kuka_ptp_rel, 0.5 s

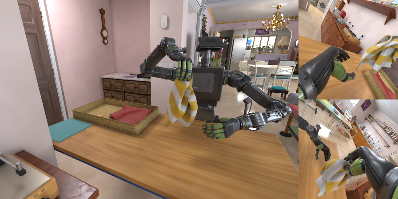R joints 103 27 -64 83 91 -70 -1, 550 -16 1173, 25 15 -96, 50 83 26, 2, tips 15 36 124, 28 52 126, 4 54 125, -13 47 121, -27 49 109. L joints 46 49 -49 94 120 -28 25, 556 105 961, -6 -98 -21, -100 7 -1, 55, tips 15 -12 124, 21 -82 125, 4 -82 126, -13 -82 122, -27 -84 109. Torso joints 348. Base. Camera 1251 157 1295, -84 -44 -31, -46 89 -1

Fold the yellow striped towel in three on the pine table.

R: GRIP(0.0)
L: PTP_REL {A1 -1.81, A2 -3.37, A3 -1.32, A4 0.85, A5 -1.54, A6 8.27, A7 3.33}
L: GRIP(54.5)
